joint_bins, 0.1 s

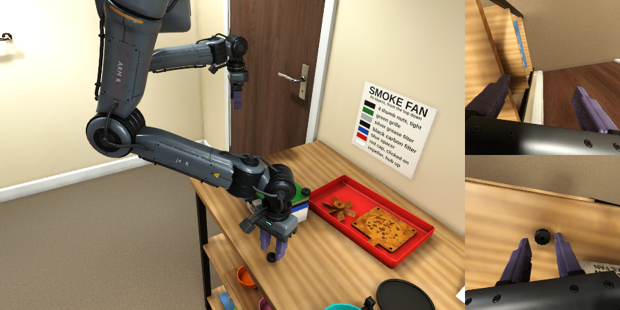R joints -26 -5 12 101 -4 -75 -48, 256 -297 842, 0 0 -100, -64 77 0, 36. L joints -31 -8 14 129 5 -97 -21, 240 314 991, 0 0 -100, 0 100 0, 94. Torso joints 727. Base. Camera 89 -836 1482, 10 84 -54, 99 -12 0

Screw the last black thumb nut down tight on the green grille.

130 129 127 122 128 133 128 99 128 128 128 128 128 128 128 255 128 128 128 128
